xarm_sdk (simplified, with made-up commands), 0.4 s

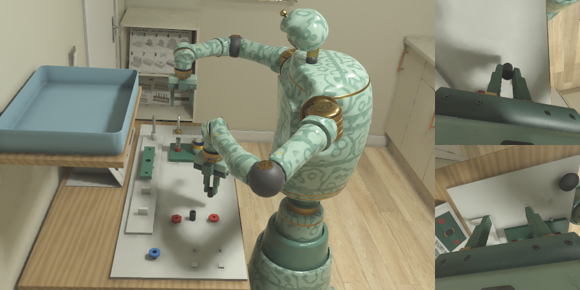R 480 -285 142, 0 0 -100, -100 0 0, 64. L 377 215 79, 1 0 -100, -87 50 -1, 19. Base. Camera 474 1469 964, -7 -86 -50, -100 5 7
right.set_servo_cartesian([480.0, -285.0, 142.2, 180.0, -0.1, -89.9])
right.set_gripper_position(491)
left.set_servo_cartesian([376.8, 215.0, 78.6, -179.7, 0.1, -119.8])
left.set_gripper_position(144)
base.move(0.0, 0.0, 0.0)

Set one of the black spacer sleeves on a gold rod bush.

right.set_servo_cartesian([480.2, -285.6, 141.9, 180.0, 0.0, -89.9])
left.set_servo_cartesian([364.1, 131.4, 135.8, -179.9, 0.0, -119.9])
left.set_gripper_position(76)
base.move(-0.1, 0.0, 0.0)
